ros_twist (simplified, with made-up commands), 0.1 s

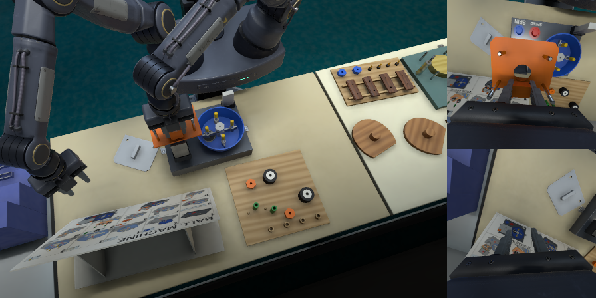R 455 -502 183, 0 0 -100, -49 87 0, 41. L 399 -214 240, -1 1 -100, -3 100 1, 33. Base. Camera 781 -185 913, -40 11 -91, 27 96 0

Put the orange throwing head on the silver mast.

right_twist: {linear: {x: 0.000, y: 0.000, z: 0.000}, angular: {x: 0.00, y: 0.00, z: 0.00}}
right_gripper: {position: 0.041}
left_twist: {linear: {x: -0.004, y: -0.002, z: -0.059}, angular: {x: -0.05, y: -0.02, z: -0.02}}
left_gripper: {position: 0.000}
cmd_vel: {linear: {x: 0.000, y: 0.000}, angular: {z: 0.00}}
